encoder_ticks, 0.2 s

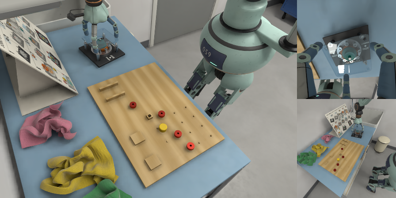R joints 26 40 89 4 46 97, 487 -243 78, -1 0 -100, -57 -82 1, 126, tips 0 -73 147, 61 35 147, -61 34 147. Torso joints 289. Base. Camera 739 479 606, -38 -52 -77, -85 53 6
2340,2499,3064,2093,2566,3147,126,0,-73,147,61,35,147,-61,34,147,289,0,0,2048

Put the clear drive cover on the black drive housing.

2339,2500,3066,2091,2559,3152,111,0,-63,148,51,26,149,-51,27,149,289,0,0,2048
